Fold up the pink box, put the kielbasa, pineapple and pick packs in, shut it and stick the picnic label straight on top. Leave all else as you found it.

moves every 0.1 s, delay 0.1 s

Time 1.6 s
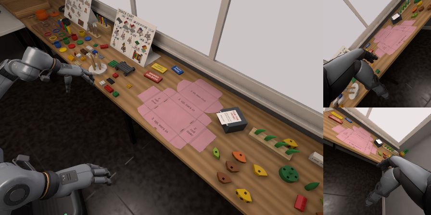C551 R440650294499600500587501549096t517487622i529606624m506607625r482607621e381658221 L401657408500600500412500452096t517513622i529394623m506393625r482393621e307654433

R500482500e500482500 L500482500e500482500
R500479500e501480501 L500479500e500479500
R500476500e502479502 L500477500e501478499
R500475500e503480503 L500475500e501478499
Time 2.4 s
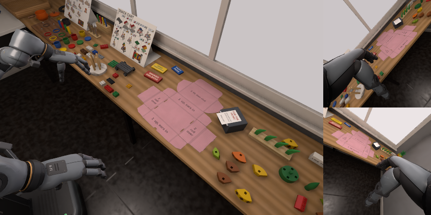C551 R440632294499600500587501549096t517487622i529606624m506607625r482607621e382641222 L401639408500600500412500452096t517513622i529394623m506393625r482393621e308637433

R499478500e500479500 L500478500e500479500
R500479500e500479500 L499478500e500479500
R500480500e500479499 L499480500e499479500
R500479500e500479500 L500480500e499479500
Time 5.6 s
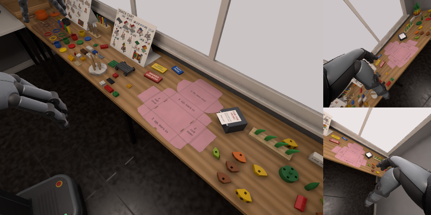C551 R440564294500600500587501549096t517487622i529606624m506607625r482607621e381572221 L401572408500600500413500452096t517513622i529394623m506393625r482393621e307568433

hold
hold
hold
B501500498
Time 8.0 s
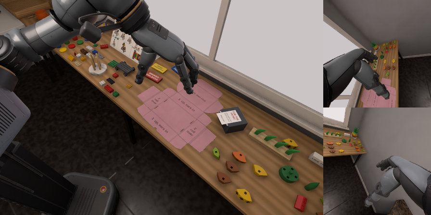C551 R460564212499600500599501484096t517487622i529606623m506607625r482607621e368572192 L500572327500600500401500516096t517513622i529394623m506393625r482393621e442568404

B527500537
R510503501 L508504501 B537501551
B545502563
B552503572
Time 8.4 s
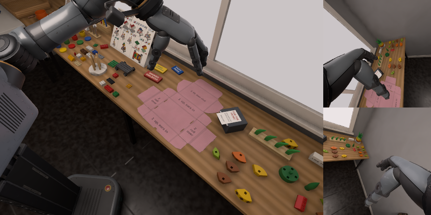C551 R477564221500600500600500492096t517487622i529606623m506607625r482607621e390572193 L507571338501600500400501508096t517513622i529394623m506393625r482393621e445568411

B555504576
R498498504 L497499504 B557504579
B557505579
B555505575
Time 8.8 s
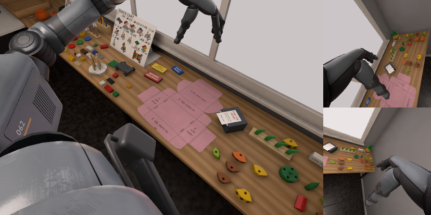C551 R526564254499600500599501517096t517487622i529606623m506607625r482607621e441572203 L527572376500600500401500483096t517513622i529394623m506393625r482393621e446568428

B551504568
B545504558
R496498499 B538503548
L496497498 B530502536
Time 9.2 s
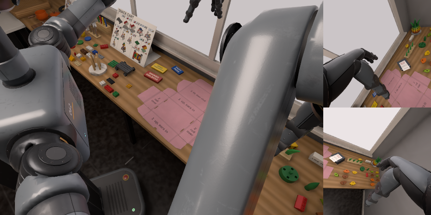C551 R559565290499600500593501536096t517487622i529606623m506607625r482607621e486572223 L534572409500600500407500464096t517513622i529394623m506393625r482393621e444568444

B519502520
R496498495 B508501508
L497498494
R496499494
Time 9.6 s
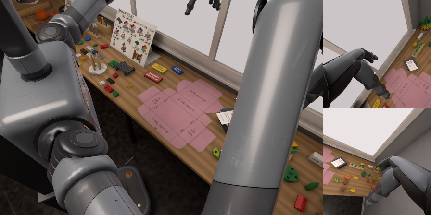C551 R566564301499600499591501542096t517487622i529606623m506607625r482607621e502572233 L536572419500600500409500458096t517513622i529394623m506393625r482393621e443568450

R497499497
hold
hold
hold
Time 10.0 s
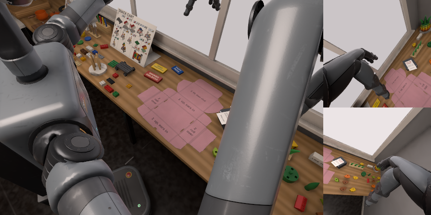C551 R564564299500600500591500541096t517487622i529606623m506607625r482607621e501572232 L535571416500600501409500459096t517513622i529394623m506393625r482393621e444568449

hold
hold
hold
B500500500
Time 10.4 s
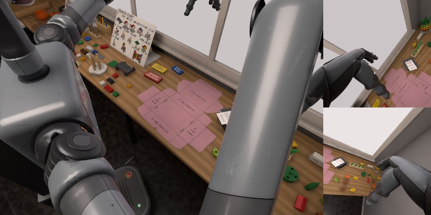C551 R565564300499600500591501541096t517487622i529606623m506607625r482607621e501572232 L535572417500600500409500459096t517513622i529394623m506393625r482393621e444568449

Rt500497499i500504498m500501499
Rt500490495i501512494m500508496r500504498
Rt500482490i502517490m500512493r499509495
Rt500480487i502521485m500519487r498518488
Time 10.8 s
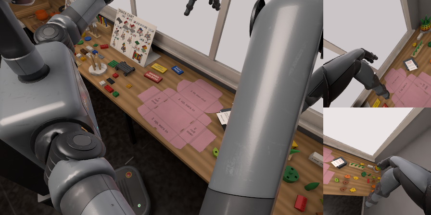C551 R565564300499600500591501541096t517484621i529608623m506609623r482608621e501572232 L535572417500600500409500459096t517513622i529394623m506393625r482393621e444568449

Rm500514489r498519486
Rt500492493i501510490m500511491
Rm500506494r499508493
Rm500504497
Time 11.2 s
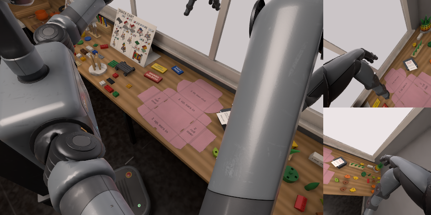C551 R565564300500600500591501541096t517465608i532628609m506627611r480627607e501572232 L535572417500600500409500459096t517513622i529394623m506393625r482393621e444568449

Ri500500499
Lt500503499i500496498m500499499
Lt500510495i501489494m500492496r500496498
Lt500517491i502480488m500488493r499489494
Lt500520486i502479485m500481486r498481487
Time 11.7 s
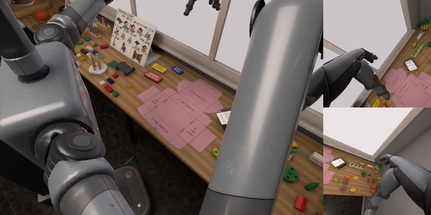C551 R565564300499600500591501541096t517463607i532629606m506631608r479631604e501572232 L535572417500600500409500459096t517516621i529392623m506391623r482392621e444568449

Lt500515488m500486489r498481486
Li501492491
Lm500493495r499493494
hold
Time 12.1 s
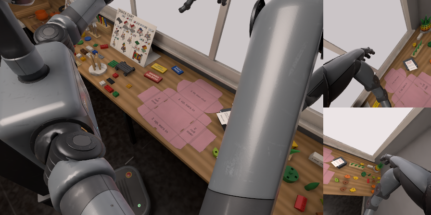C551 R565564300499600500591501541096t517463606i532630606m506631608r479631604e501572232 L535572417500600500409500459096t517535608i531373610m506374611r480373608e444568449

hold
L500501500m500499499
L501505502
L502510504499501501500
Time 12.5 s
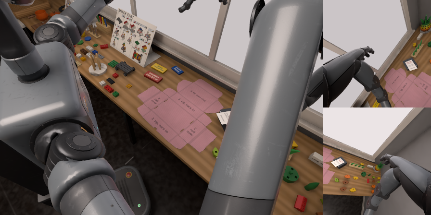C551 R565564300499600500591501541096t517463606i532630606m506631608r479631604e501572232 L535572417500600500409500459096t517536607i532370607m506369607r479369604e444568449

L502516506499502501500e498512504
L503521507498503501500e498517505
L503526509498503501500e496521506
L502532511498503501500e495523506
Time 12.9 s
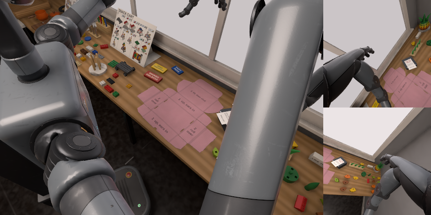C551 R565564300499600500591501541096t517463606i532630606m506631608r479631604e501572232 L536578419499600499408498461096t517536607i532370607m506369607r479369604e443573451

L502536512497504501500e491525507
L500540514497504501500e489527507
L498544515498504501500e488530507
L496548515498504501500e483532506
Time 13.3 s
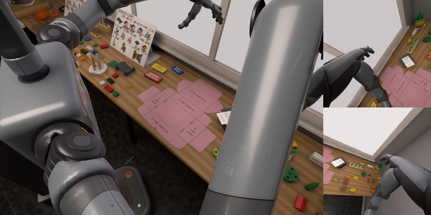C551 R565564300499600500591501541096t517463606i532630606m506631608r479631604e501572232 L537592424497600495406496466096t517536607i532370607m506369607r479369604e439584454

L493551516497505500500e480535505
L490551516497504500500e476533504
L486554516498504501500e474533502
L483553516499504500500e472533500
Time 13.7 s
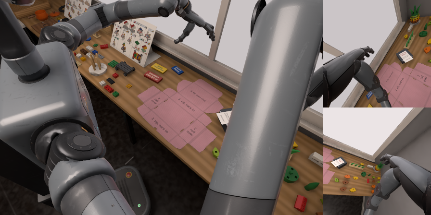C551 R565564300499600500591501541096t517463606i532630606m506631608r479631604e501572232 L535616431495599491404493473096t517536607i532370607m506369607r479369604e431598456

L480553516499503500500e470532498
L476552515499503500500e467528497
L473551514500503500500e465525495
L470549513e464522493
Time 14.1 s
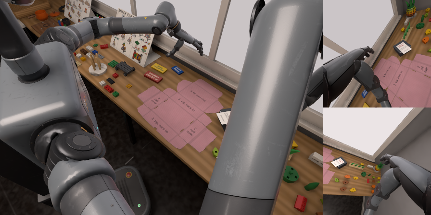C551 R565564300499600500591501541096t517463606i532630606m506631608r479631604e501572232 L526639438495599489402493479096t517536607i532370607m506369607r479369604e417612456

L468546512501502501500e464518492
L467542511502503501500e465513492
L466540510502503501500e465512490
L466536508502502501500e466510489
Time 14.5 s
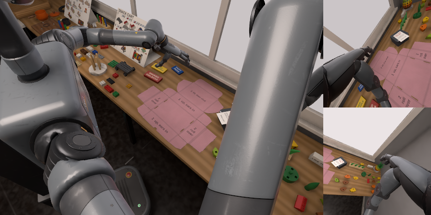C551 R565564300499600500591501541096t517463606i532630606m506631608r479631604e501572232 L513660444494599491402493483096t517536607i532370607m506369607r479369604e401620453

L467532507502502501500e468506490
L469528506502502501500e471503490
L471523505503502501500e474501490
L473520504503502501500e477500491
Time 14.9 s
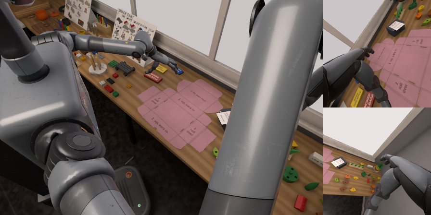C551 R565564300499600500591501541096t517463606i532630606m506631608r479631604e501572232 L498674448493600494401493486096t517536607i532370607m506369607r479369604e387623448

L477516503502502501500e481499493
L480513502502501501500e484499493
L484510502502501501500e488498495
L489508501e492499496
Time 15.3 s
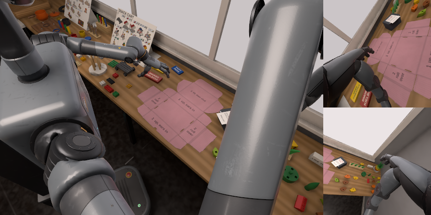C551 R565564300499600500591501541096t517463606i532630606m506631608r479631604e501572232 L488682449492600498401492488096t517536607i532370607m506369607r479369604e378623444

L494504501
L497502500
hold
hold
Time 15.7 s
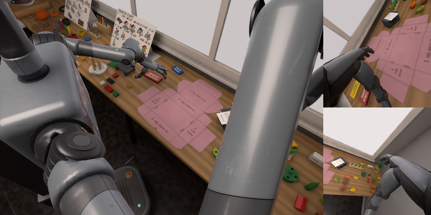C551 R565564300499600500591501541096t517463606i532630606m506631608r479631604e501572232 L485684450492600499401492489096t517536607i532370607m506369607r479369604e375622443

R497523514500495500500
R494546529499490500500
R493555535499488501500
R494555535499488501500
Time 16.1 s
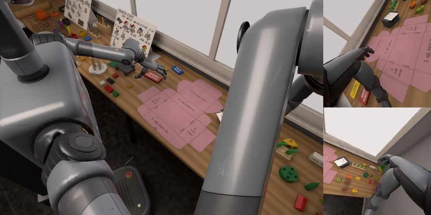C551 R564571304499600499589501546096t517463606i532630606m506631608r479631604e500574231 L485684450492600499401492489096t517536607i532370607m506369607r479369604e375622443

R494554535499488501500
R494554535500488501500
R493554534500488500500
R493554533499488500500
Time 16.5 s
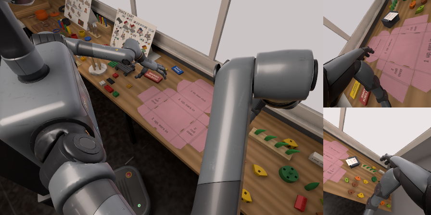C551 R561595319498600497579503561096t517463606i532630606m506631608r479631604e504583232 L485684450492600499401492489096t517536607i532370607m506369607r479369604e375622443

R493554534499488501500
R493555535500488501500
R494554534500489500500
R494554534499489500500
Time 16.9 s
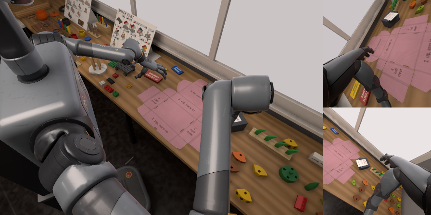C551 R558622336497600496564505576096t517463606i532630606m506631608r479631604e510596238 L485684450492600499401492489096t517536607i532370607m506369607r479369604e375622443

R493554534499488500500
R493554534500488500500
R493554534500488501500
R493554534499488501500
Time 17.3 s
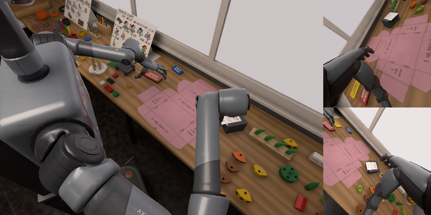C551 R555646351498600494550506586096t517463606i532630606m506631608r479631604e514610249 L485684450492600499401492489096t517536607i532370607m506369607r479369604e375622443

R493554534499488500500
R493554533500489500500
R494554533500489500500
R494551531499489500500
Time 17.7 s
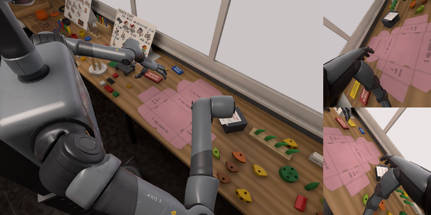C551 R552670366497600492533508594096t517463606i532630606m506631608r479631604e516621262 L485684450492600499401492489096t517536607i532370607m506369607r479369604e375622443

R497530519500493500500e501508520
R500509506
hold
hold
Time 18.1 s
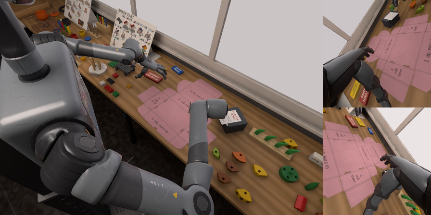C551 R550684375498600491523509597096t517463606i532630606m506631608r479631604e516626272 L485684450492600499401492489096t517536607i532370607m506369607r479369604e375622443

hold
hold
R501500500
hold
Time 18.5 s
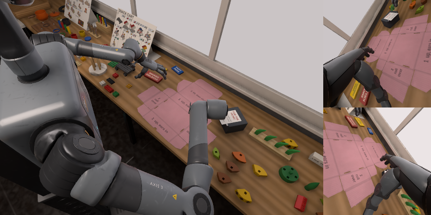C551 R550684375498600492523508597096t517463606i532630606m506631608r479631604e516626271 L485684450492600499401492489096t517536607i532370607m506369607r479369604e375622443

hold
hold
R502510496500504500500 L499507504500496501500t500495504i499507505m500506505r501507505
R504520493499508500500 L498515509499493502500t500491508i499512509m500511509r501512510
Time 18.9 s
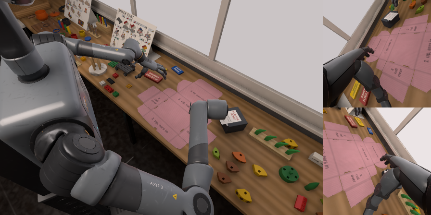C551 R551684374498600492523508597096t517463606i532630606m506631608r479631604e516626271 L485684450492600499401492489096t517536607i532370607m506369607r479369604e375622443

R505524492499509500500 L498518510499491503500t500488509i499512510m500512510r501512510
R505522494500508500500 L499518510499491503500t500488508i499511508m500512509r501512509
R504523494500508500500 L499519509500491502500t500490505i499512508m500512508r501513508
R505523495500509500500 L499519509500491502500i499511507m500512507r501509505
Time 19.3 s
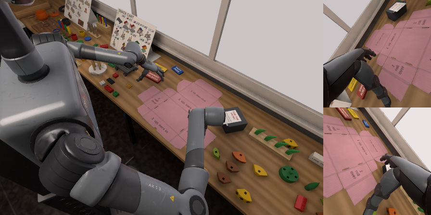C551 R552693372497600491535509593096t517463606i532630606m506631608r479631604e513630271 L484691454488599496404487477096t517525616i530383617m506381618r481382615e377627442

R504524496500509500500 L499519509499491502500t500496502i499506503m500506503r501506503
R504524497500508500500 L500519510499491502500t500498501i500504502m500504502r500503502
R504524499500508500500 L501521509500491502500t500496502
R504524500500509500500 L502522507500491502500t500502499i500501500m500501500
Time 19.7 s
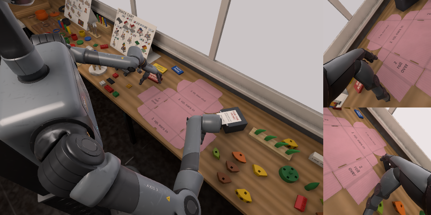C551 R554702370495600492545510589096t517463606i532630606m506631608r479631604e510636272 L484698457486599494407485465096t517518619i529394623m506391624r482391620e380632439

R503525501500509500500 L502522507500491502500t500491502i500507502m500505501r500501500
R503524502499508499500 L502522506499491502500t500497501i500499500m500501500
R502524504499508499500 L503523504499491502500
R502523506500507500500 L504523502500492502500m500498500
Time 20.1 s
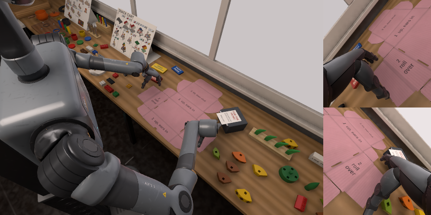C551 R556714370494599492558510581096t517463606i532630606m506631608r479631604e506641277 L485709461483598490415481451096t517512621i529398625m506395625r482393621e384638436

R502520505500504500500 L504519502500495502500
R502515502 L504514502
R500511500 L501510501
R497507498 L498507498
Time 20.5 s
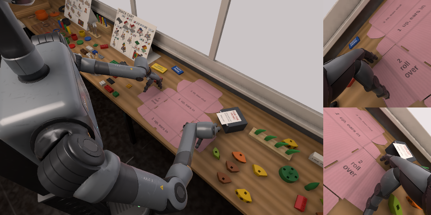C551 R557723372493599492563511577096t517463606i532630606m506631608r479631604e503644283 L487718462482598488419478445096t517513622i529394623m506393625r482393621e390643434

R489503490 L488505489
R481501482e493504473 L479505480m500499500
R477500478e491503469 L474504477
R477501478e489503472 L474504477m500505501
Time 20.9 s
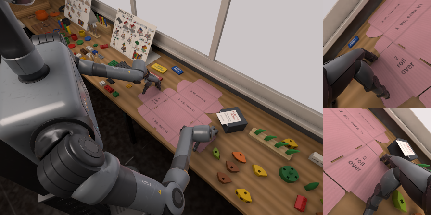C551 R552725368494599492563510577096t517463606i532630606m506631607r479631604e501645278 L483719458483598489419480445096t517513622i529393623m506389623r482393621e385643431

R478501479e488503474 L475504478i500501501m500506502
R480499482e490501476 L477502480m500506502
R489490490m500499500 L486493488m500507502
R496481498500499500500 L498484496498502501500i500501501
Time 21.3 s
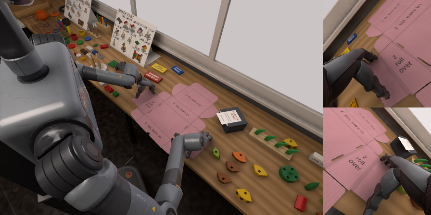C551 R543724359494600492563510577096t517463606i532630606m506632607r479631604e496647266 L473719449484598490419481445096t517513621i529394623m506390624r482393621e375642427

R488480498501493499500 L515482497498510499500i500499500m500502501
R475486492502485499500 L526487492497518498500m500498500
R467490488503482499500 L532489489497522497500m500497499
R466492488503481498500 L532490488497522497500i500499500
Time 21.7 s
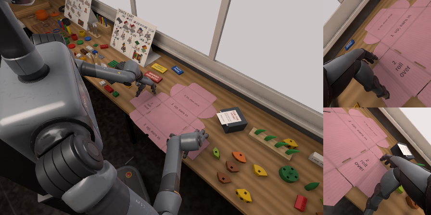C551 R536717357496600493554508584096t517463606i532630606m506631607r479631604e496643258 L478713447483598489412480457096t517513622i529395624m506395625r482393621e376639432

R465496489503481498500 L531491489497522497500
R465498490503482499500 L532492490497522496500
R464500491502482499500 L532493490497522496500
R464501492503481498500 L532494489497522496500
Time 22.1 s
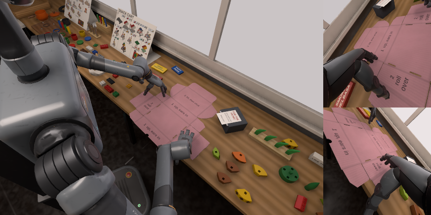C551 R523715353500600497532503595096t517463606i532630606m506631607r479631604e494638248 L490709442484598491402483486096t517513622i529394623m506393624r482393621e388636440

R464502492503482498500 L532494489497522497500
R463503492503483499500 L532495489497522497500
R458505496502488498500 L532498489497522496500
R452507499502494498500 L532501489497522496500
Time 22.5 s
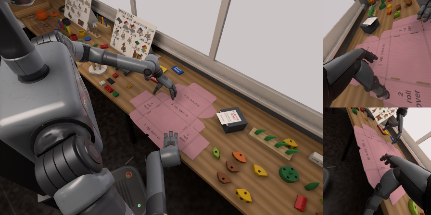C551 R505715349504600503502497600096t517463606i532630606m506631607r479631604e494634242 L506706437486599492404488525096t517513621i529394623m506393624r482393621e403634444

R449510501503497498500 L530505489497522497500
R448514501503499497500 L529509490497522496500
R451521498503500497500 L523518492498522496500
R457527494503500497500 L516524494498521497500
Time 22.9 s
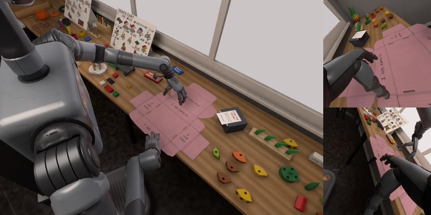C551 R486718349507600507495494600096t517463606i532630606m506631607r479631604e478642239 L518708432487599491415494553096t517513621i529394623m506393624r482393621e421636442

R471538492503500497500 L508517496499513498500
R484543491503500497500
R492529494
R497510498 L499500501500500500500
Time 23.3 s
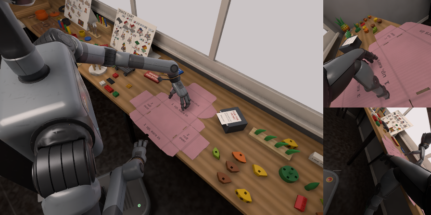C551 R470735347512599512495489599096t517463606i532630606m506631607r479631604e458649240 L524715430489599491430499572096t517513621i529394623m506393624r482393621e432637437

R501501500
hold
hold
hold
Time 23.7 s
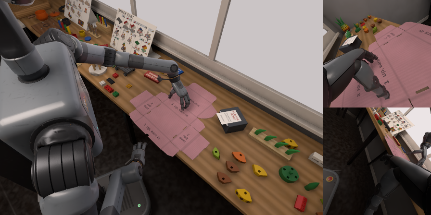C551 R470737346513598512495488599096t517463606i532630606m506631607r479631604e456649241 L524715430489599491430499572096t517513621i529394623m506393624r482393621e433637437

hold
hold
hold
hold
hold
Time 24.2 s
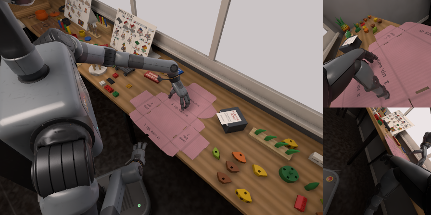C551 R470737346513598512495488599096t517463606i532630606m506631607r479631604e457649241 L524715430489599491430499572096t517513621i529394623m506393624r482393621e432637437

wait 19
R501501501 L500501500
R509505506 L503510500
R517508511 L506519501
R521505516 L505519501
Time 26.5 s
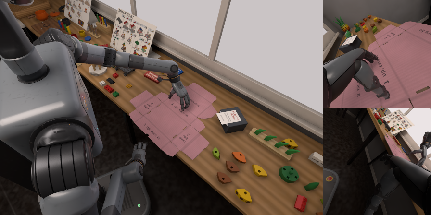C551 R471738347513598512495489599096t517463606i532630606m506631607r479631604e458650242 L524717430489599491430499572096t517513621i529394623m506393624r482393621e434637436

R519499517 L502514500
R512493511 L498512501m500499501
R507486506
R504476503500500500500e512492492 Lm500499502
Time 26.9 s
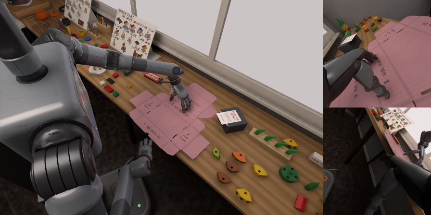C551 R478738353513598512495488599096t517463606i532630606m506631607r480630604e465652247 L526720430492599490430502572096t517513621i529394623m506393623r482393621e437638433

R504467503501500499500e513489488
R506461504e513488488
R508456506501500499500e514488490 Lm500499502
R512455510501500499500e518489494 Lm500499502
